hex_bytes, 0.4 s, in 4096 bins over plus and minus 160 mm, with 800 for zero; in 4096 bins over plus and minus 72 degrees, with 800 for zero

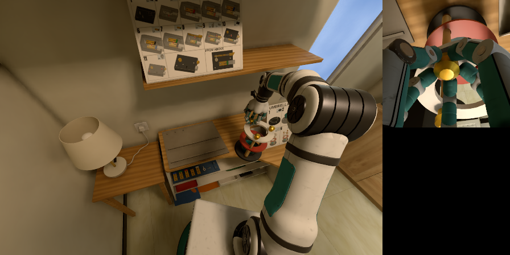R 353 580 563, 0 100 0, 62 0 -78, 28, tips 0 -21 147, 19 -10 147, 16 15 147, -8 20 146, -21 -2 147. Camera 817, 0 75 66, 100 0 0

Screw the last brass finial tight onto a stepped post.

7FF8097AA800800800BFF8007878008757ED80B82E87E7F879F84C8007887C17FF
